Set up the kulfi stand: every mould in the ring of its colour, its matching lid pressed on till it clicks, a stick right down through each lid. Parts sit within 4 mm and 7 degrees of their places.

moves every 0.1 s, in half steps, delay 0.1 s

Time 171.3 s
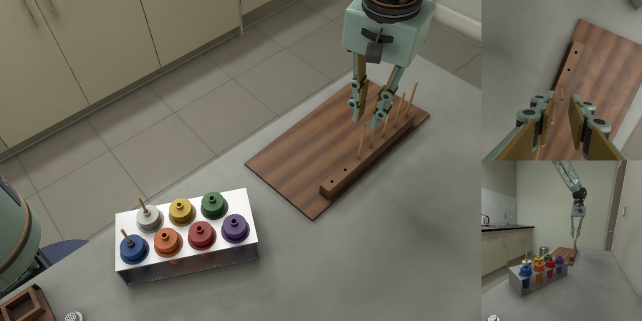C552 R551658402500600500418500557024e450514393

R500548500
R500554500
R500546500
R498530501
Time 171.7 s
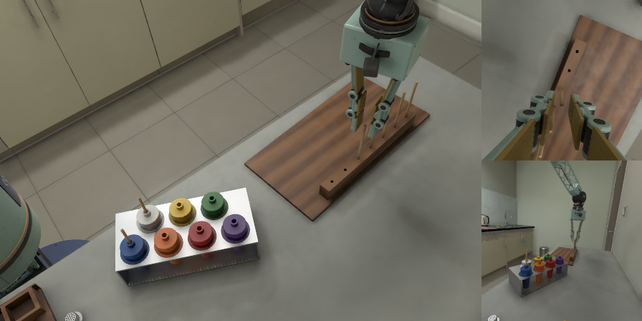C552 R551668402500600500418500557024e453519393

R500512500
hold
hold
R500500500500500500476
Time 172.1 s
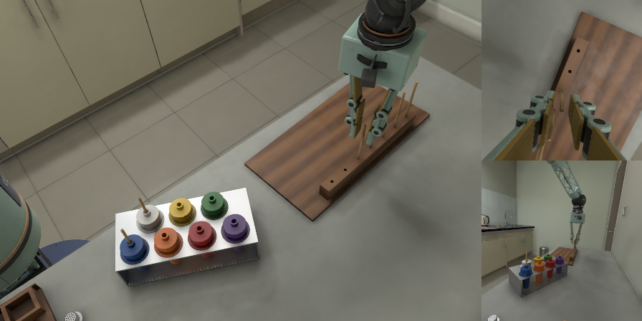C552 R551671402500600500418500557024e454520394

hold
hold
hold
hold
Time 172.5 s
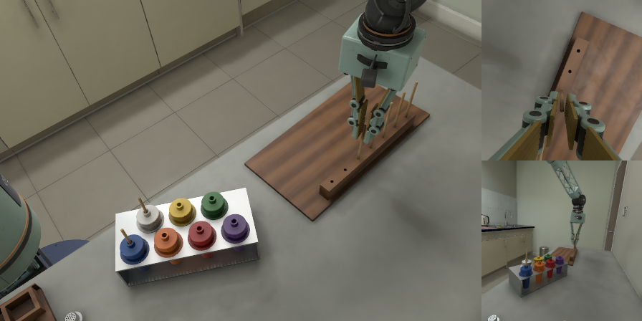C552 R551671402500600500418500557005e454520394

hold
hold
hold
R500480500
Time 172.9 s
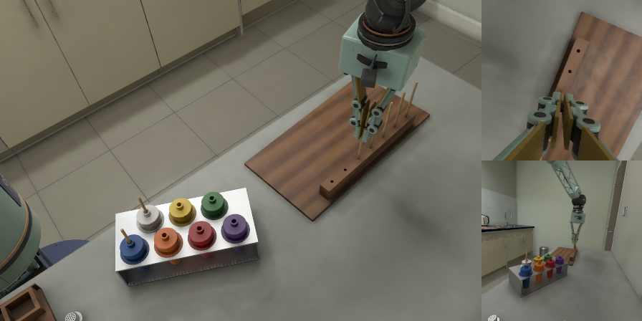C552 R551671402500600500418500557004e454520394

R500454500
R498424501
R495410498
R471414484
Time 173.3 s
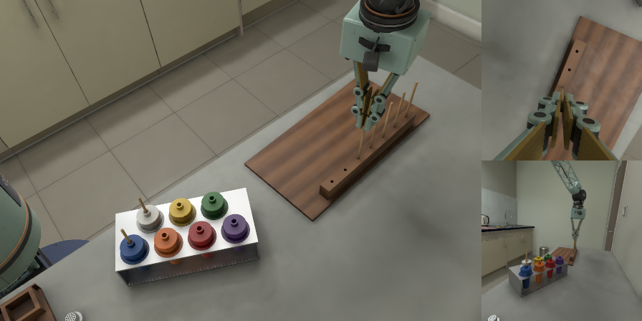C552 R551660402501600500418501557004e450515393

R445432471
R423452460
R412460457
R409470454
